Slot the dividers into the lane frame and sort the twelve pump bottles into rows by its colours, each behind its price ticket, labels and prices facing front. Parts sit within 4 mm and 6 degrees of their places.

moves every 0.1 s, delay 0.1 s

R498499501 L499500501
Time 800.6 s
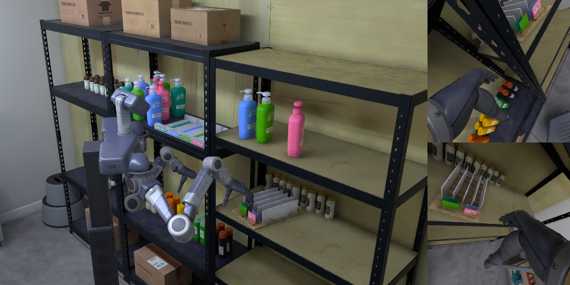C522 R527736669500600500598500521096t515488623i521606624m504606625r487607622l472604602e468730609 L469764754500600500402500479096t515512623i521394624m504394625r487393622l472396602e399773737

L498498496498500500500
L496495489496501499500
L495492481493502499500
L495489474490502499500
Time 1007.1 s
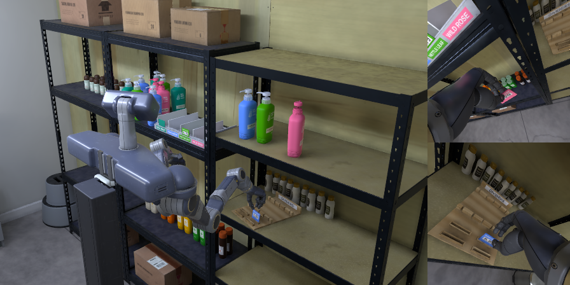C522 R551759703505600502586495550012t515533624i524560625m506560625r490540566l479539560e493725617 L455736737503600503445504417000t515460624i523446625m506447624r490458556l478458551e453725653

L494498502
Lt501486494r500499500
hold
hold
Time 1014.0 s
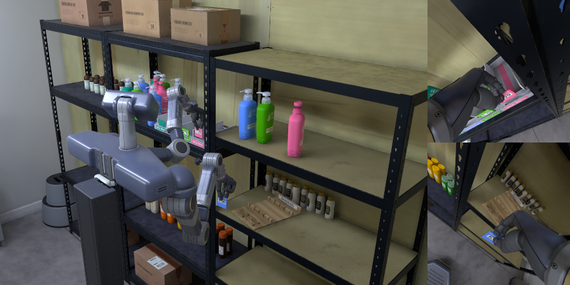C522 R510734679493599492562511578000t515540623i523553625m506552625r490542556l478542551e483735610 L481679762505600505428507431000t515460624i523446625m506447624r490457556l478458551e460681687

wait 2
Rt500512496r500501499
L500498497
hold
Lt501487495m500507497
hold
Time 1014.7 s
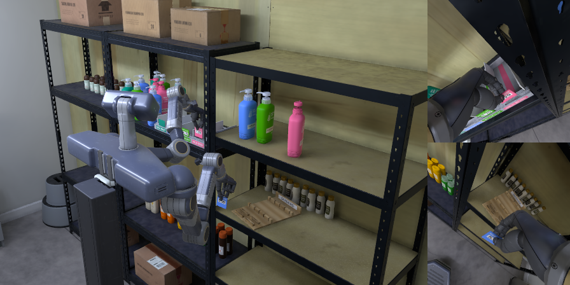C522 R510734679493599492562511578000t515539624i523553625m506552625r490543556l478542551e483735610 L481679762505600505428507431000t515460624i523447625m506447624r490457556l478458551e460681687

hold
L499502498499501500500
L499504498
L499505498499501500500
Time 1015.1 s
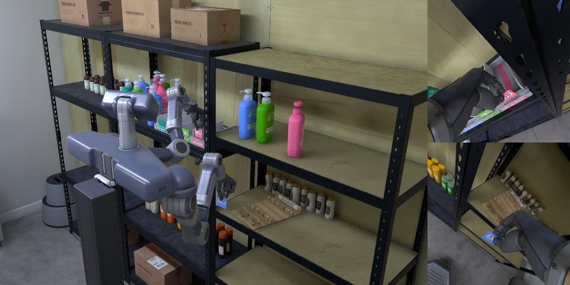C522 R510734679493599492562511578000t515539624i523553625m506552625r490543556l478542551e483735610 L481680762505600504427506432000t515460624i523447625m506447624r490457556l478458551e459681687

L499504497499501500500
L499504498
L500505498
L501504499
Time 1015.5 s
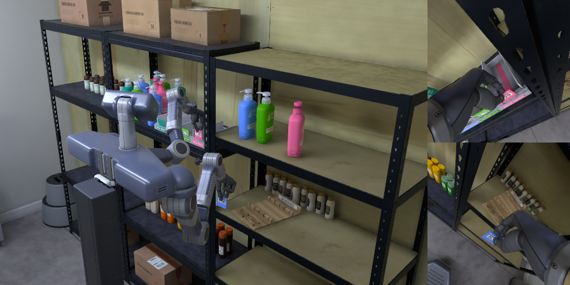C522 R510734679493599492562511578000t515539624i523553625m506552625r490543556l478542551e483735610 L481682762505600503426506432000t515460624i523447625m506447624r490457556l478458551e459683687

L501503500
L500503499
L500503498
hold
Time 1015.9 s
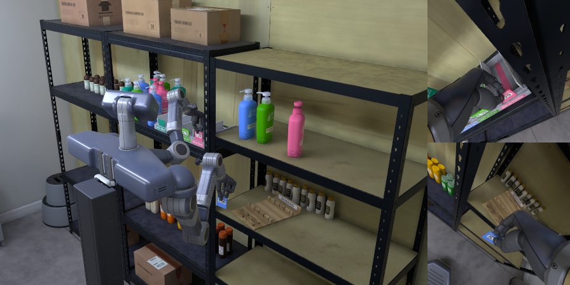C522 R510734679493599492562511578000t515539624i523553625m506552625r490543556l478542551e483735610 L482684762505600503426506432000t515460624i523447625m506447624r490457556l478458551e459684687

hold
L499499498
Ri499494498m500493496
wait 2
L500503498
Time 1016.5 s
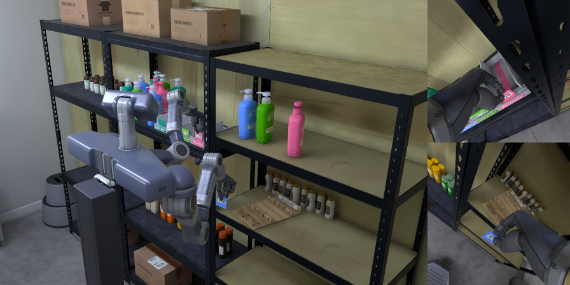C522 R510734679493599492562511578000t515539624i523553625m506552625r490543556l478542551e483735610 L482684762505600503426506432000t515460624i523447625m506447624r490457556l478458551e459684687

L500506497
L500506497
L500505498
hold
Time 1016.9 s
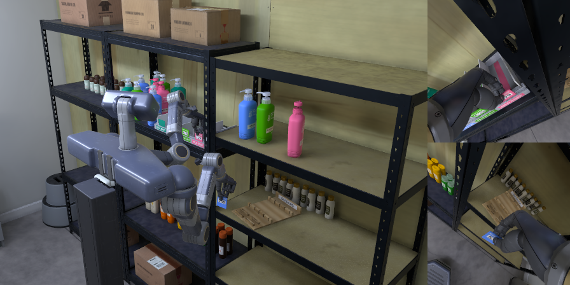C522 R510734679493599492562511578000t515539624i523553625m506552625r490543556l478542551e483735610 L482687762505600503427506432000t515460624i523447625m506447624r490457556l478458551e459686686

L499500498
hold
hold
Lt501490497i499505498m500505497
